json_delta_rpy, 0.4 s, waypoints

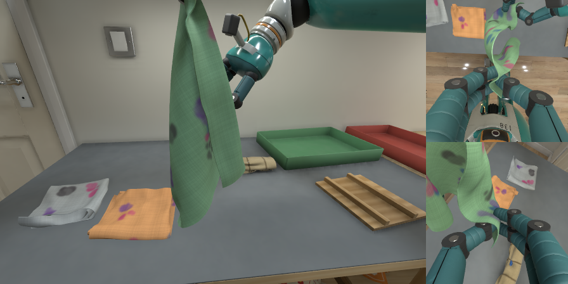R 522 -22 219, -18 65 -74, 84 50 23, 0, tips 0 -4 145, 12 4 147, -12 4 147. L 412 4 369, 0 -1 -100, 1 -100 1, 0, tips 0 5 146, 12 -3 147, -12 -6 148. Base. Head -4 24. Camera 200 -7 296, 91 -6 -41, -7 -100 0

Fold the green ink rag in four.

{"right": {"position": {"x": 3.4, "y": 10.8, "z": 17.3}, "rotation": {"roll": -10.1, "pitch": -6.7, "yaw": 12.0}, "thumb": {"thumb_x": 0.0, "thumb_y": 20.7, "thumb_z": -12.7}, "index": {"index_x": 0.0, "index_y": -16.9, "index_z": -8.8}, "middle": {"middle_x": 0.0, "middle_y": -18.0, "middle_z": -8.8}}, "left": {"position": {"x": -23.3, "y": 2.1, "z": -11.4}, "rotation": {"roll": 0.0, "pitch": -0.1, "yaw": 0.7}, "thumb": {"thumb_x": 0.0, "thumb_y": -22.7, "thumb_z": -13.4}, "index": {"index_x": 0.0, "index_y": 17.6, "index_z": -9.3}, "middle": {"middle_x": 0.0, "middle_y": 19.3, "middle_z": -9.8}}, "base": {"forward": 0.1, "left": 0.2, "turn_left": 0.0}}
